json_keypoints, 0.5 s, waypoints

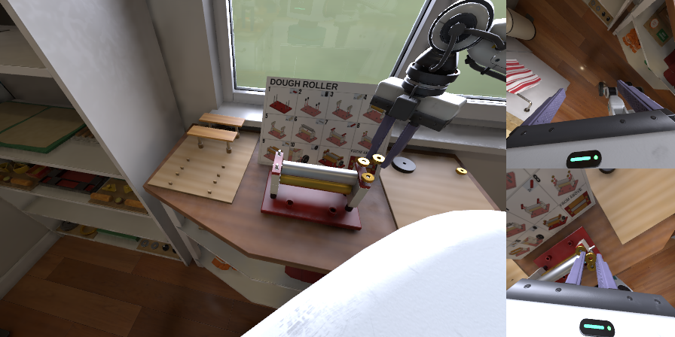R 289 -474 1052, 0 -1 -100, -99 -11 0, 26. L 360 340 1063, 0 0 -100, 13 -99 0, 128. Head -30 45. Camera 140 -41 1362, 61 -35 -71, -50 -87 0
{"right": {"points": [289.5, -473.4, 1172.4, 312.2, -471.8, 1052.3, 266.3, -476.7, 1052.5]}, "left": {"points": [359.7, 339.7, 1183.4, 369.3, 266.4, 1063.3, 350.1, 413.2, 1063.5]}, "head": [-0.522, 0.785]}

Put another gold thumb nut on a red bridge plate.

{"right": {"points": [434.6, -338.0, 1173.0, 444.7, -337.2, 1053.0, 424.9, -339.4, 1053.0]}, "left": {"points": [359.7, 339.9, 1183.2, 369.2, 266.5, 1063.2, 350.1, 413.2, 1063.2]}, "head": [-0.520, 0.785]}
